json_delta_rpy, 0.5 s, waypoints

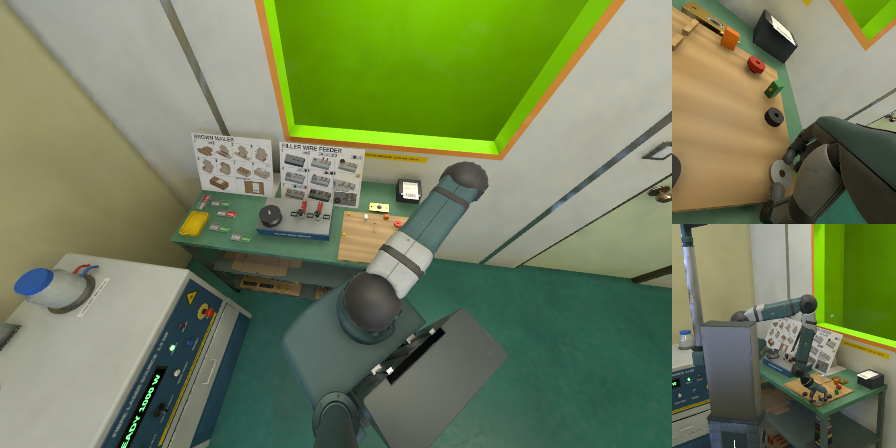R 162 -379 857, 0 0 -100, 23 -97 0, 17, tips 17 21 106, 18 63 107, 6 43 73. Base. Head -35 56. Camera -2 132 1797, 46 -32 -83, -57 -82 0

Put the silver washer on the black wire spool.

{"arm": {"position": {"x": 22.0, "y": 17.5, "z": 28.2}, "rotation": {"roll": 0.3, "pitch": -0.6, "yaw": 3.2}, "grip": 0.13, "thumb": {"thumb_x": 0.0, "thumb_y": 3.3, "thumb_z": -0.9}, "index": {"index_x": -0.1, "index_y": -3.4, "index_z": -0.9}, "middle": {"middle_x": 0.0, "middle_y": 0.0, "middle_z": -5.9}}}
